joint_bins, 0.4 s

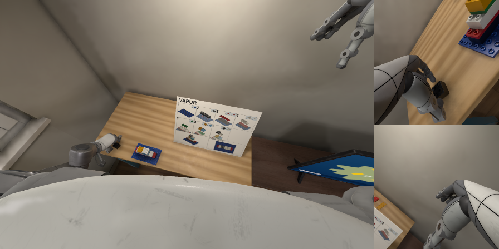R joints 50 80 -6 141 85 -104 66, 510 -319 574, -1 -1 -100, 100 0 -1, 104, tips 9 -10 133, 25 112 135, 7 113 135, -11 113 131. L joints -18 73 -44 105 -33 -21 78, 367 473 18, 9 23 -97, -93 37 0, 27, tips 15 -21 122, 17 -81 123, 7 -47 80, -11 -43 71. Torso joints 803. Base. Head 6 60. Camera 149 7 765, 48 5 -88, 10 -100 0

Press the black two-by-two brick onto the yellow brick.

128 128 128 128 128 128 128 255 128 128 128 128 128 128 128 128 128 128 128 128 128 126 128 125 128 129 127 42 129 123 128 129 134 128 128 128 128 128 128 128 128 128 128 128 128 128
